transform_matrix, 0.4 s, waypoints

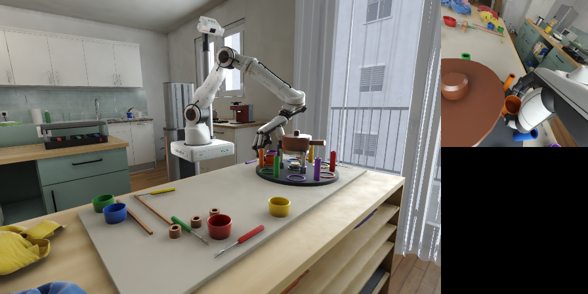R 540 114 60, 14 -9 -99, -48 -87 1, 48, tips 22 31 176, 34 99 178, 9 100 177, -14 62 80, -31 59 72. Base. Camera 1232 -634 315, -81 55 -20, 57 82 -3
matrix: 0.864 -0.485 0.137 0.540 -0.477 -0.875 -0.087 0.114 0.161 0.010 -0.987 0.060; gripper: 0.048; thumb: 0.022 0.031 0.176; index: 0.034 0.099 0.178; middle: 0.009 0.100 0.177; ring: -0.014 0.062 0.080; little: -0.031 0.059 0.072
base: 0.000 0.000 0.000

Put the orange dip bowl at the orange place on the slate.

matrix: 0.864 -0.484 0.137 0.539 -0.477 -0.875 -0.086 0.114 0.162 0.009 -0.987 0.058; gripper: 0.033; thumb: 0.022 0.037 0.176; index: 0.033 0.096 0.177; middle: 0.009 0.097 0.177; ring: -0.014 0.062 0.079
